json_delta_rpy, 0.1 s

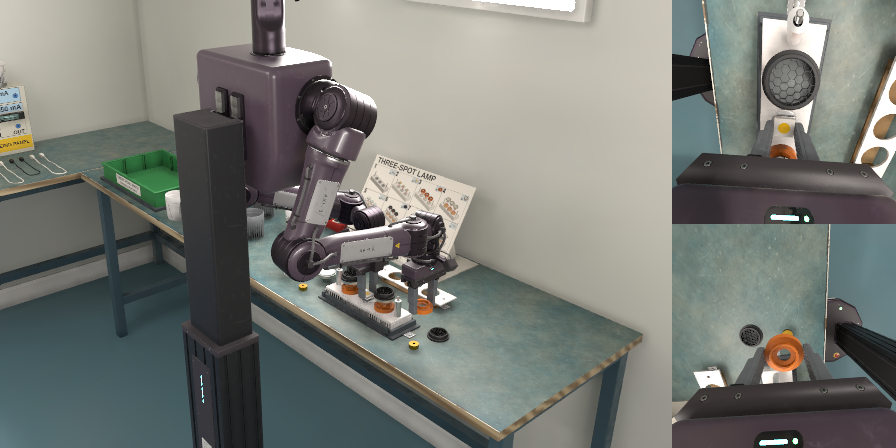R 316 -236 130, 0 0 -100, -100 -1 0, 53. L 341 -13 65, 0 0 -100, 100 1 0, 29. Base. Camera -851 -1293 1018, 59 70 -40, 76 -64 0

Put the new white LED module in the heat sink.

{"right": {"grip": 0.40}, "left": {"position": {"x": 0.0, "y": 0.2, "z": -3.2}, "grip": 0.17}}
